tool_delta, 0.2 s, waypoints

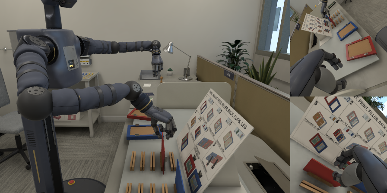R 67 384 735, 7 100 -1, 100 -7 -3, 14, tips 15 35 123, 24 64 125, 6 64 125, -10 40 66, -21 39 59. L 65 275 1437, 0 100 0, -5 0 100, 32, tips 15 -23 124, 24 -70 125, 7 -71 126, -10 -40 66, -21 -39 59. Base. Camera 541, 0 29 96, 100 1 0

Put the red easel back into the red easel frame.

R501500500500500499501t500496501i500499500m500500501r500500500l500500501 L500500500500500502499t500500500i500501500m500500500r500500500l500500500 B500500500
